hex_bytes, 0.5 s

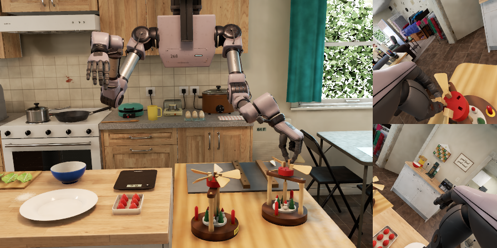R -309 134 1335, 5 97 -25, 18 -26 -95, 96, tips 15 -12 123, 26 105 124, 5 106 125, -16 106 122, -40 102 103. L 372 409 1237, 0 100 -6, -83 3 56, 0, tips 15 -37 124, 21 -55 126, 5 -45 63, -12 -43 55, -28 -40 51. Base. Camera 1485, 0 21 98, 100 2 0

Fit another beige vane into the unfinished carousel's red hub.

8008008008008008000008008008008008008008008008008008008008008008007FE80183A80C7FA80FFE6800800800800800800800800800800800800800800800800800800
